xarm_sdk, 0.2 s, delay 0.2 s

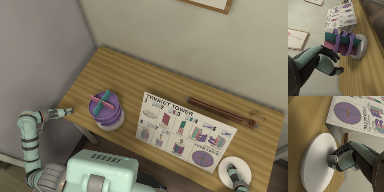R 302 -498 30, 42 -40 -82, 74 67 5, 18, tips 14 23 104, 19 55 105, 5 53 106. L 378 393 171, 57 -6 -82, -32 90 -29, 26, tips 13 -20 105, 20 -58 106, 5 -59 105. Base. Camera 47 -168 1222, 43 17 -89, 24 -97 -6
right.set_servo_cartesian([302.5, -498.1, 30.1, 176.2, 35.2, 130.2])
right.set_gripper_position(193)
right.move_thumb(13.8, 23.0, 104.0)
right.move_index(19.2, 54.8, 105.5)
right.move_middle(5.3, 53.0, 105.6)
left.set_servo_cartesian([378.4, 392.8, 170.9, -160.5, 29.9, -150.5])
left.set_gripper_position(275)
left.move_thumb(12.8, -19.8, 104.5)
left.move_index(19.9, -58.3, 105.6)
left.move_middle(5.4, -58.7, 105.2)
base.move(0.0, 0.0, 0.0)

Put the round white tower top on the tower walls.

right.set_servo_cartesian([302.6, -498.2, 65.1, 175.9, 35.3, 130.2])
right.set_gripper_position(34)
right.move_thumb(16.7, 50.7, 92.2)
right.move_index(17.3, 38.7, 100.0)
right.move_middle(4.2, 38.3, 99.1)
left.set_gripper_position(274)
left.move_thumb(12.8, -19.4, 104.7)
left.move_middle(6.0, -59.0, 105.1)
